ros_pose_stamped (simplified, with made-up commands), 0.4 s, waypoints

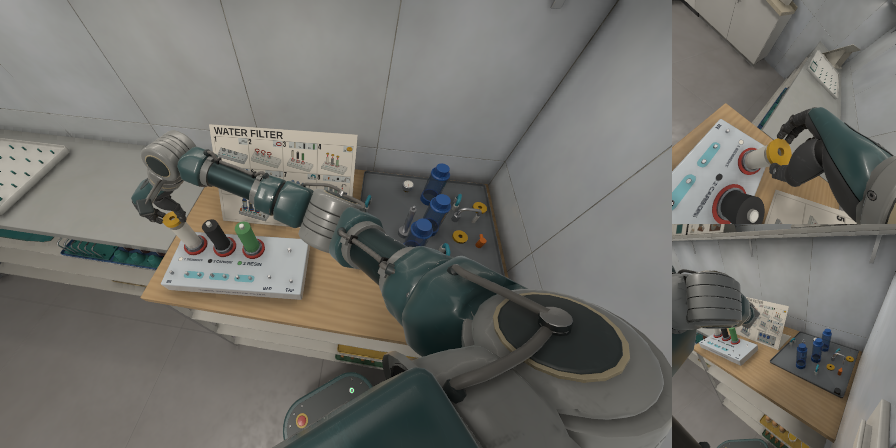R 639 160 197, 3 -2 -100, 52 85 0, 38, tips 15 18 124, 24 71 125, 6 72 126, -11 43 56, -22 42 51. Base. Head -27 56. Camera 119 -33 725, 50 -25 -83, -45 -89 0
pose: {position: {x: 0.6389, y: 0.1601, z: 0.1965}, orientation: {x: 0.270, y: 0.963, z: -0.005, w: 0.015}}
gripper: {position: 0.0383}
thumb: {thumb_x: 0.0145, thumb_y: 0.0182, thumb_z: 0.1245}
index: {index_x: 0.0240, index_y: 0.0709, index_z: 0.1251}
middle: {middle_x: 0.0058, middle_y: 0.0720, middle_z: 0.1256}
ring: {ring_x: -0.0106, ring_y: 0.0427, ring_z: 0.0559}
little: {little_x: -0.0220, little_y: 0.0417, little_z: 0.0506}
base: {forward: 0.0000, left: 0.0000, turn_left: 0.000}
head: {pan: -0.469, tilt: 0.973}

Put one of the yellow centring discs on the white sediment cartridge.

pose: {position: {x: 0.6395, y: 0.1607, z: 0.1873}, orientation: {x: 0.271, y: 0.962, z: -0.005, w: 0.018}}
gripper: {position: 0.0237}
thumb: {thumb_x: 0.0149, thumb_y: 0.0293, thumb_z: 0.1227}
index: {index_x: 0.0231, index_y: 0.0663, index_z: 0.1242}
middle: {middle_x: 0.0058, middle_y: 0.0661, middle_z: 0.1238}
ring: {ring_x: -0.0103, ring_y: 0.0426, ring_z: 0.0560}
little: {little_x: -0.0216, little_y: 0.0417, little_z: 0.0506}
head: {pan: -0.468, tilt: 0.972}
